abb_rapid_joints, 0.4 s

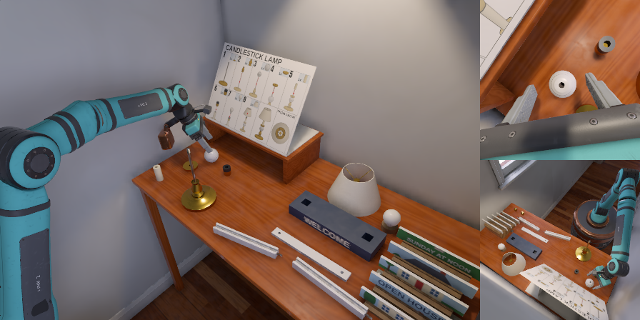R joints -13 20 88 -25 61 -109, 890 114 86, 29 -31 -91, -73 -68 0, 79. Base. Camera 177 -690 816, 58 53 -61, 62 -78 -8
MoveAbsJ [-13.5,20.3,88.0,-25.0,61.1,-109.2], vmax, fine, tool0;
g_MoveTo 79.3;
Set_base [0.0,0.0,0.0];

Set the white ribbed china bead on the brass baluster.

MoveAbsJ [-13.4,21.3,90.5,-25.8,58.0,-107.6], vmax, fine, tool0;
